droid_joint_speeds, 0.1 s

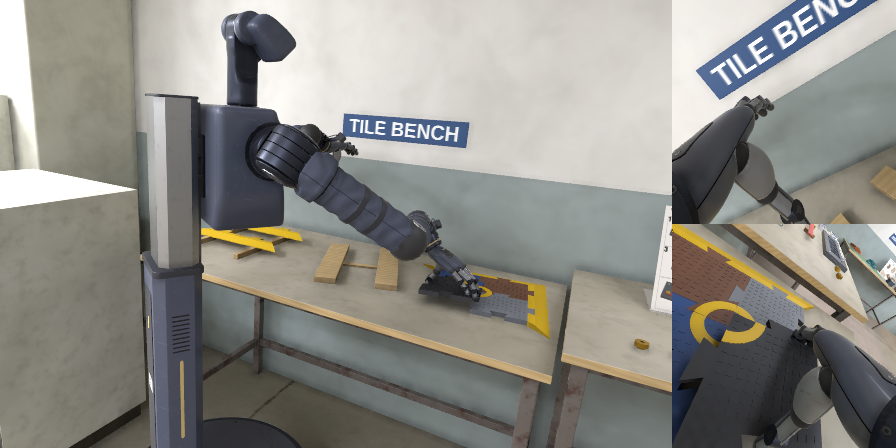R joints 55 16 -69 69 16 -100 112, 632 -177 34, 8 -3 -100, 41 -91 6, 96, tips 16 -28 114, 21 118 117, 5 121 117, -12 125 110, -28 111 97. L joints 75 69 -71 130 24 -86 90, 555 322 321, 49 10 -87, -75 -45 -48, 96, tips 15 36 107, 21 -130 107, 4 -130 109, -12 -131 104, -31 -125 83. Torso joints 688. Base. Camera -328 -1078 530, 51 83 -24, 86 -51 6

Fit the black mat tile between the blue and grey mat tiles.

[-0.03, -0.04, -0.09, -0.02, -0.15, 0.00, 0.10, 0.00, 0.000, 0.000, 0.000, 0.000, 0.000, 0.000, 0.000, 0.000, 0.000, 0.000, 0.000, 0.000, 0.000, 0.000, 0.000, 0.00, 0.00, 0.00, 0.00, 0.00, 0.00, 0.00, 0.00, 0.000, 0.000, 0.000, 0.000, 0.000, 0.000, 0.000, 0.000, 0.000, 0.000, 0.000, 0.000, 0.000, 0.000, 0.000, 0.000, 0.000, 0.000, 0.00]
